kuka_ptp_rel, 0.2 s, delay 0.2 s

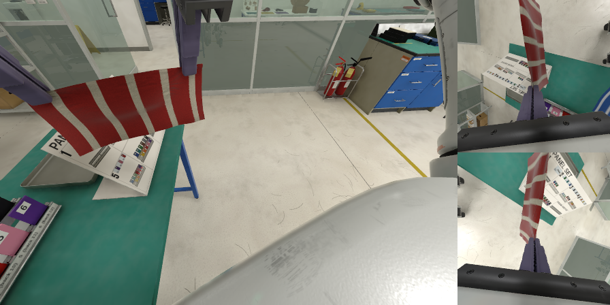R joints 126 32 -81 106 -79 101 -15, 444 -110 435, 47 1 -88, 88 0 47, 2. L joints 143 31 -101 105 -69 87 -19, 446 106 435, 47 0 -88, -88 0 -47, 2. Torso joints 396. Base. Head -27 48. Camera 140 -36 543, 60 -30 -74, -45 -89 0

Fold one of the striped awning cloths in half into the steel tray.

R: PTP_REL {A1 -0.03, A2 -0.11, A3 -0.03, A4 -0.11, A5 -0.05, A6 -0.03, A7 -0.01}
R: GRIP(1.5)
L: GRIP(1.3)
SET_base({forward 0.0, left 0.0, turn_left -5.72})
